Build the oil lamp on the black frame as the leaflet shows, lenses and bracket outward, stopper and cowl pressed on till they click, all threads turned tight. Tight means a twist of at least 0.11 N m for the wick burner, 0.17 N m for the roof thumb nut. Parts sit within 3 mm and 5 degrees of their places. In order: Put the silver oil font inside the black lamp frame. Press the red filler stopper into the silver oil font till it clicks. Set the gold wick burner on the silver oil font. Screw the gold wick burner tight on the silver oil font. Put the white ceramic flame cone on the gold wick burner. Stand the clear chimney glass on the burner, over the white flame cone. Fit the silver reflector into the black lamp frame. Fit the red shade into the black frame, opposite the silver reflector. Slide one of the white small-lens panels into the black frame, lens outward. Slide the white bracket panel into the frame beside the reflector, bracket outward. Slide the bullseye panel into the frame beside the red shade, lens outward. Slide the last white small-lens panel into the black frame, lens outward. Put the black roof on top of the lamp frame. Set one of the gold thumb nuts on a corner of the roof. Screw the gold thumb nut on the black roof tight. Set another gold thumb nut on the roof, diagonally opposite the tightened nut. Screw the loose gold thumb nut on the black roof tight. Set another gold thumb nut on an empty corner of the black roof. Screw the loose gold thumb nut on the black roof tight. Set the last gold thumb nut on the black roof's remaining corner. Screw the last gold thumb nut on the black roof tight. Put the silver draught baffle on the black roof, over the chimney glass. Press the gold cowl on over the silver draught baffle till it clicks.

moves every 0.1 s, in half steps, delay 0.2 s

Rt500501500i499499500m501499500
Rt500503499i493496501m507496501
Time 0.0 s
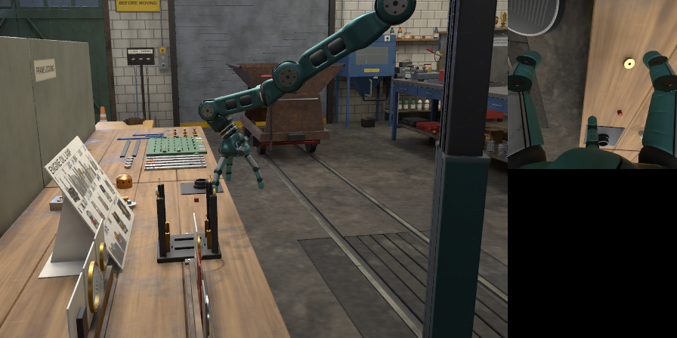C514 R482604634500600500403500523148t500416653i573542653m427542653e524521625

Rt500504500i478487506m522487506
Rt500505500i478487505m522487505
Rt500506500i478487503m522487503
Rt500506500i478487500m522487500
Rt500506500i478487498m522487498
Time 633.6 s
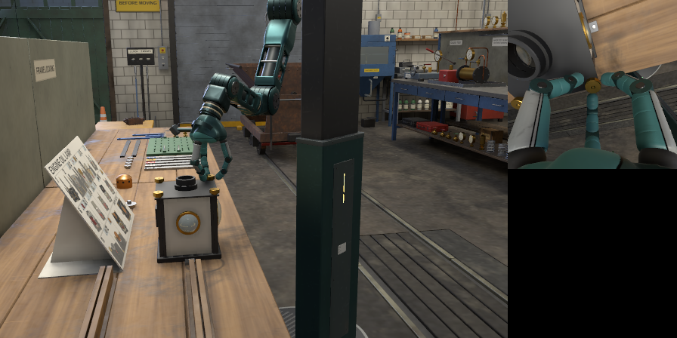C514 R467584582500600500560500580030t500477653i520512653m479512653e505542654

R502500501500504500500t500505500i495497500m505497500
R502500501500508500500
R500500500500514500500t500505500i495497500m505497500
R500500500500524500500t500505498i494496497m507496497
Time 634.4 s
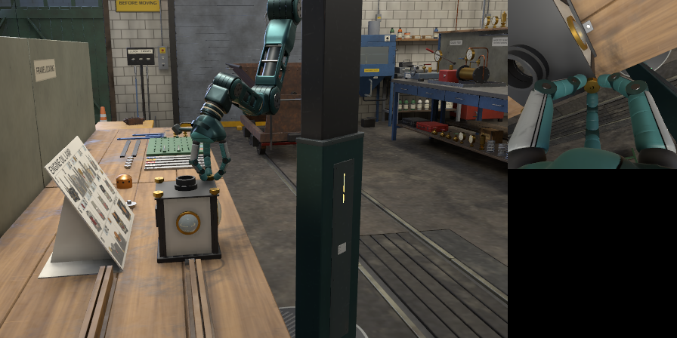C514 R467584582501600500590499543018t500482652i514508651m484509652e507540650

R501498498500616500500t500527483i468482474m534480473
R499498497500616500500t500528482i467481472m535480471
R499498497502618501500
R498496499502610501500
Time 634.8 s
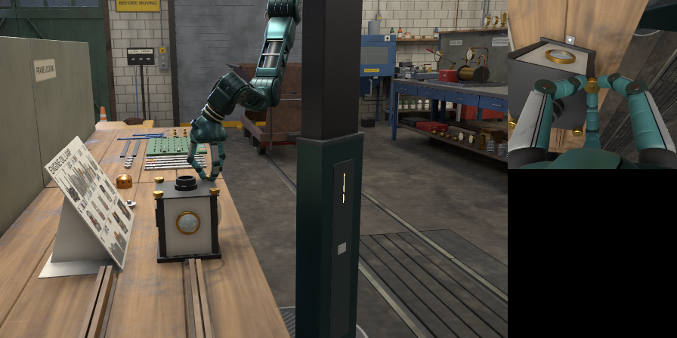C514 R468584582501600500595499468017t500483651i514508651m485509652e505529637

R498496499502568501500
R498496499500524500500
hold
hold
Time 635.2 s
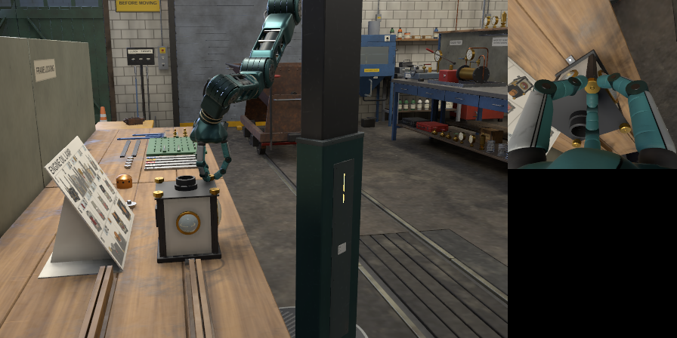C514 R468584582499600501557501418017t500483651i514508651m485509652e500518629

R497496501498494499500t500521488i473485481m528484480
R498494499500490500500t500508497i490494495m510494495
R498494499500486500500t500499500i500500501m499500500
R498496499498476499500t500499500i501500500
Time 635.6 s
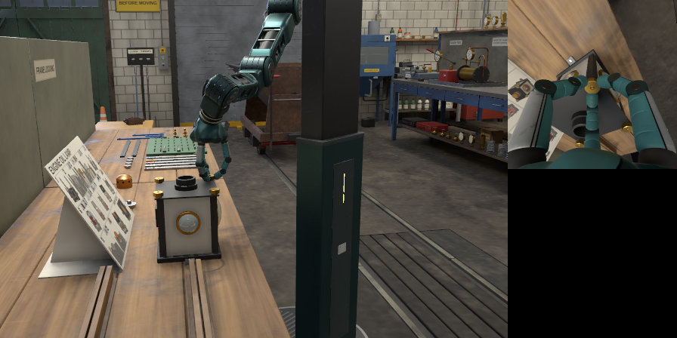C514 R468584582500600500558500419017t500483651i514508651m485509652e501519629

R498498499498440499500t500499499i501500499m499501499
R500500500501402498500t500498499i500500498m498501499
R501502503500386500500i500500498m498501500
R501502503499390502500
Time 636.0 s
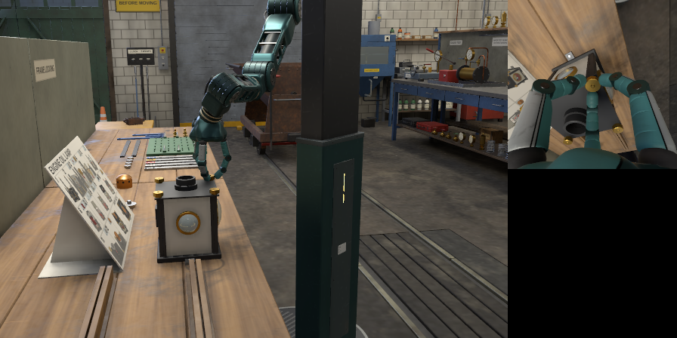C514 R467584582501600500588500452024t500480651i518510652m483510651e504527636

R499500502499432502500
R499500502500476500500
Rt500501500
hold
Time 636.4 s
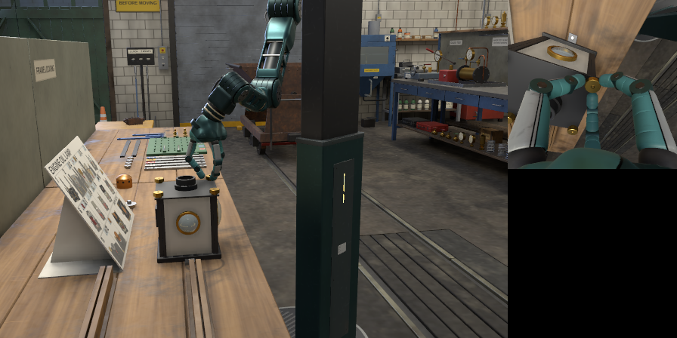C514 R467583582500600500600500503025t500479651i518510651m482511652e506536644

R500500500t500499502i502501502m500500501
R500500500500504500500t500501502i499499502m503498501
R500500500500508500500t500503501
R500500500500514500500t500505500i496498500m505497500
